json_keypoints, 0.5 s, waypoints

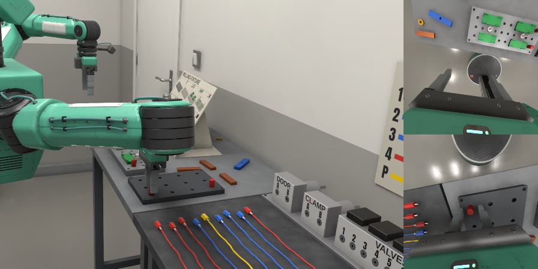R 405 -276 44, 0 0 -100, 21 98 0, 36. L 412 218 234, -1 0 -100, -19 -98 0, 92. Base. Camera -164 -1265 549, 57 77 -29, 81 -58 6
{"right": {"points": [404.8, -276.5, 163.8, 398.7, -303.9, 43.8, 410.3, -248.7, 43.8]}, "left": {"points": [413.4, 217.9, 353.7, 401.5, 162.7, 233.9, 423.3, 272.6, 233.5]}, "base": [0.0, 0.0, 0.000]}

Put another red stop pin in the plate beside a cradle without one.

{"right": {"points": [403.9, -276.0, 162.0, 401.1, -289.2, 42.0, 406.7, -262.4, 42.1]}, "left": {"points": [413.1, 218.1, 353.9, 401.3, 162.9, 234.1, 423.1, 272.8, 233.7]}}
